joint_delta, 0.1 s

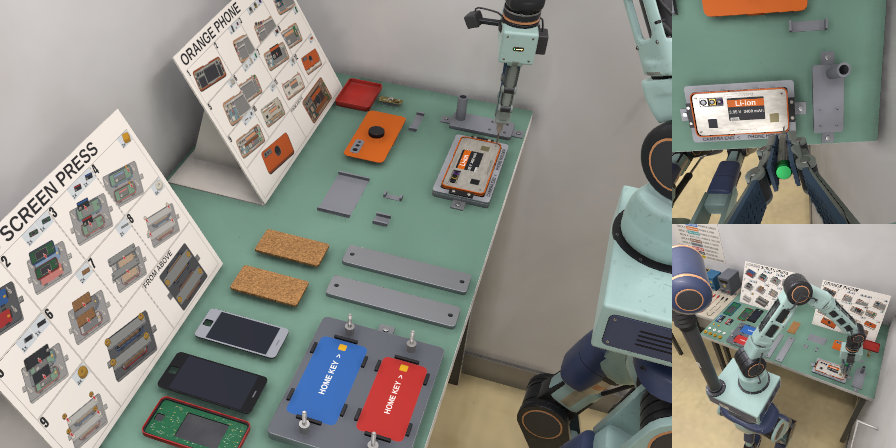R joints 34 32 -22 108 18 43 101, 322 -367 100, 1 0 -100, 21 -98 0, 11. Torso joints 399. Base. Camera 177 984 933, 25 -72 -64, -94 -34 2

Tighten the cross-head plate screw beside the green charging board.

R539492552498453496302489 B500500500
